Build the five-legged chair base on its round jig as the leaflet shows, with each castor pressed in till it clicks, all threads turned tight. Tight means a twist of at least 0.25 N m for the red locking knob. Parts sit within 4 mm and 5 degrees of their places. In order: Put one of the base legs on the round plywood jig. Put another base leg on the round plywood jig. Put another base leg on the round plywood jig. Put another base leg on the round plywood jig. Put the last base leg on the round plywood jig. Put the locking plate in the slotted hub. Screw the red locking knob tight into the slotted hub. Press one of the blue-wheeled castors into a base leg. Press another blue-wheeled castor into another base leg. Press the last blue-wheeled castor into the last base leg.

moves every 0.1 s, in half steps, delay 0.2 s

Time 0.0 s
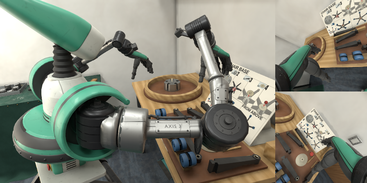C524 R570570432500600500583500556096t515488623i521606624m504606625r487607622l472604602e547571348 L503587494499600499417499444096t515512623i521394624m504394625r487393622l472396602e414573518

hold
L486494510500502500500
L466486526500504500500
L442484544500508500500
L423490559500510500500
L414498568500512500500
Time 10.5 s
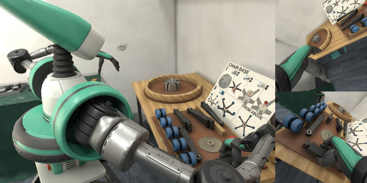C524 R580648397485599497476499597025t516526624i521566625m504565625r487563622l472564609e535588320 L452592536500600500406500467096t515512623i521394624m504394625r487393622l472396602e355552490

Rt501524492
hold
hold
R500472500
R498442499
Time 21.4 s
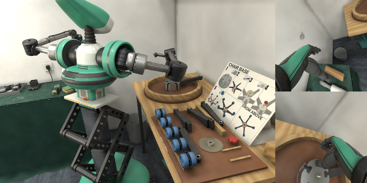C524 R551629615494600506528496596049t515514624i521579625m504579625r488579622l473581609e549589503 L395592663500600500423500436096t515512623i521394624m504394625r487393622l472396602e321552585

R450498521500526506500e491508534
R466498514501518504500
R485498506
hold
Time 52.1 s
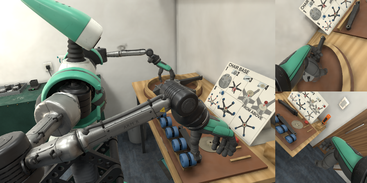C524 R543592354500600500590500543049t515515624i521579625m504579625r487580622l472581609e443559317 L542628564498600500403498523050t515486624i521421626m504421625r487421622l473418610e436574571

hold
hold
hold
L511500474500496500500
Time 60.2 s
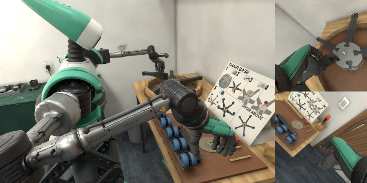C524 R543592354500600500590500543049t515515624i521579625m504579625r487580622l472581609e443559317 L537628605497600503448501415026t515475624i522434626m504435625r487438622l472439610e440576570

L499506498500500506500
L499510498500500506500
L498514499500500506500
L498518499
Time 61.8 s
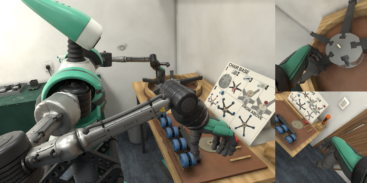C524 R543592354500600500590500543049t515515624i521579625m504579625r487580622l472581609e443559317 L536643604492600503448498415026t515475625i521434626m504435625r487437622l472439610e443581569

L500498500t500493499i500504499m500501500r500501500
Lt500501500i500499500m500499500r500499500l500499500
Lt500501500i500499500r500499500l500498500
Lt500501500i500498500m500498500r500498500l500497500
Lt500501500i500498500m500497500r500497500l500497500
Lt500504500i500494500m500494500r500493499l500493500
Lt500509500i500490500m500490500r500489499l499485500
Lt500507500m500491500r500488500l500485500
Lm500494500l501490499
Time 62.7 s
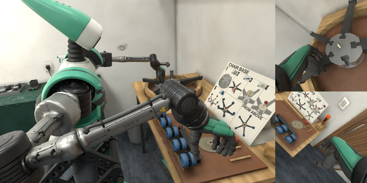C524 R543592354500600500590500543049t515515624i521579625m504579625r487580622l472581609e443559317 L536643604492600503448498415034t515479625i521430626m504431625r487433622l472434610e443581569

hold
Lr501499500
L499486498t500496500i499502500m500501500r501504500l500504500
L499458496t500490499i499505499m500502500l500505500
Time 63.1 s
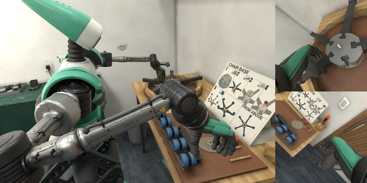C524 R543592354500600500590500543049t515515624i521579625m504579625r487580622l472581609e443559317 L536643604492600503448498415049t515486625i522421626m504422625r487421622l473419609e443581569

L500436479502504499500t500497500i500503500r500502500l500502500
L502434448502508499500t500497500i500503500r500502500l500501500
L505454415500512500500t500489498i500507499m500504499
L506476398500516500500t500499500i500502500m500501500
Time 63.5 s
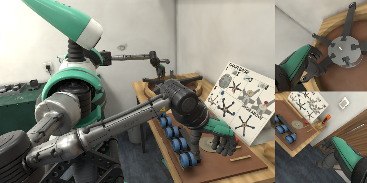C524 R543592354500600500590500543049t515515624i521579625m504579625r487580622l472581609e443559317 L537636603492600504447499415040t515479624i521425625m504423625r488424622l473423609e442579569

L508494390500518500500t500504500i500499500m500502500
L509502387501518502500i500497500e508498500
L509502387501518502500t500503500e516504498
L509500387500518500500e519512494
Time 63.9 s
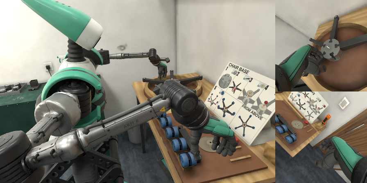C524 R543592354500600500590500543049t515515624i521579625m504579625r487580622l472581609e443559317 L538629583494600505438500421036t515477624i521428625m504425625r488426622l473423609e440577570

L507502386500516500500e525516493
L507500388501516502500
L507500388501518502500
L510500389502518501500
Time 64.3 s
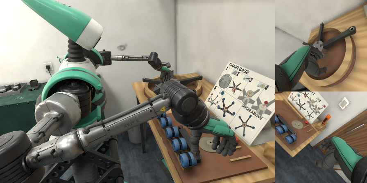C524 R543592354500600500590500543049t515515624i521579625m504579625r487580622l472581609e443559317 L539629559494600507429501430039t515480624i521427625m504426625r488426622l473423609e444579569

L510502389502518501500
L509500387500518500500
L507500388500518500500e556520469
L507500388501518502500
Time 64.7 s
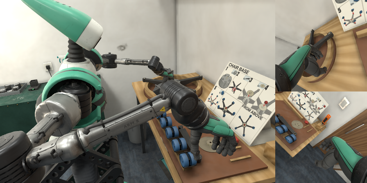C524 R543592354500600500590500543049t515515624i521579625m504579625r487580622l472581609e443559317 L541630536494599509421501439039t515480624i521427625m504426625r488426622l473423609e453584565

L508500390502516501500
L507500388502516501500
L507500388502518501500
L507500388501518502500e563514444
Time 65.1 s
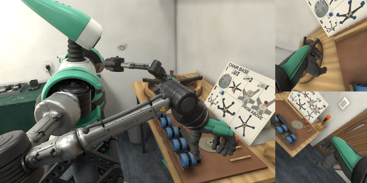C524 R543592354500600500590500543049t515515624i521579625m504579625r487580622l472581609e443559317 L542629512495599511414501450039t515480624i521427625m504426625r488426622l473423609e465589558

L508500390501516502500e562508441
L508498390501518502500e560508435
L510500389502518499500e554508428
L507500388502518499500e551506423
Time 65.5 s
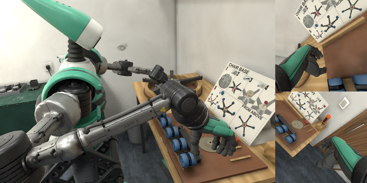C524 R543592354500600500590500543049t515515624i521579625m504579625r487580622l472581609e443559317 L544629486495599513407501462039t515480624i521427625m504426625r488426622l473423609e482593542

L507498388502516501500e548502420
L507500388501518502500e543500417
L508500390501518502500e536498417
L508500390500518500500e532496414
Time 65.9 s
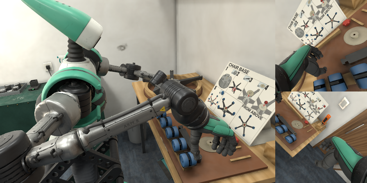C524 R543592354500600500590500543049t515515624i521579625m504579625r487580622l472581609e443559317 L545629465496599515404501473039t515480624i521427625m504426625r488426622l473423609e490594529

L507508394500516500500e526496416
L506524405502514499500
L504536426500512500500
L502542458
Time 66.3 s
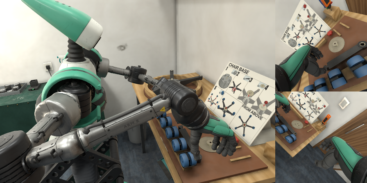C524 R543592354500600500590500543049t515515624i521579625m504579625r487580622l472581609e443559317 L547631439497599517401499486039t515480624i521427625m504426625r488426622l473423609e497593507

L502536485500502500500
L501524498
L500510500
hold
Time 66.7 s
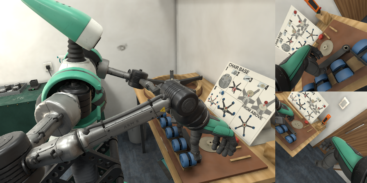C524 R543592354500600500590500543049t515515624i521579625m504579625r487580622l472581609e443559317 L547638431497598517400499490039t515480624i521427625m504426625r488426622l473423609e497595502

hold
L501500502
hold
hold
L504514505499502502500
